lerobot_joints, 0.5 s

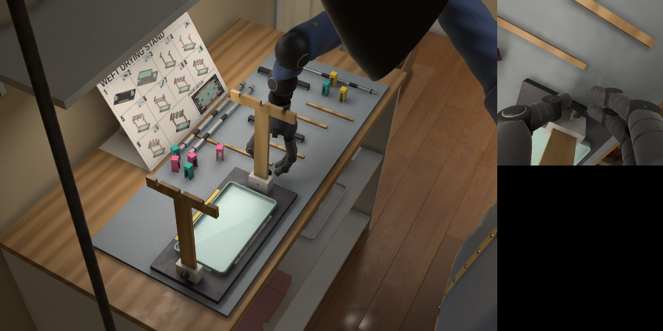R joints 112 50 -117 114 -65 12 -44, 703 -255 55, 2 19 -98, -95 -30 -8, 23, tips 0 -24 176, 15 22 178, -15 22 178. Torso joints 626. Base. Camera 248 908 1318, 29 -64 -71, -91 -41 0
{"j1.pos": 112.2, "j2.pos": 50.3, "j3.pos": -117.3, "j4.pos": 114.5, "j5.pos": -65.0, "j6.pos": 12.4, "j7.pos": -44.2, "grip.pos": 15, "thumb_x.pos": 0.0, "thumb_y.pos": -23.8, "thumb_z.pos": 176.1, "index_x.pos": 15.2, "index_y.pos": 22.1, "index_z.pos": 178.1, "middle_x.pos": -15.2, "middle_y.pos": 22.2, "middle_z.pos": 178.1, "t1.pos": 626.1, "forward.pos": 0.0, "left.pos": 0.0, "turn_left.pos": 0.0}

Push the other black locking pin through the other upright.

{"j1.pos": 111.7, "j2.pos": 51.3, "j3.pos": -117.1, "j4.pos": 113.3, "j5.pos": -64.2, "j6.pos": 13.2, "j7.pos": -46.0, "grip.pos": 15, "thumb_x.pos": 0.0, "thumb_y.pos": -24.0, "thumb_z.pos": 176.1, "index_x.pos": 15.2, "index_y.pos": 22.2, "index_z.pos": 178.0, "middle_x.pos": -15.2, "middle_y.pos": 21.9, "middle_z.pos": 178.1, "t1.pos": 626.1, "forward.pos": 0.0, "left.pos": 0.0, "turn_left.pos": 0.0}
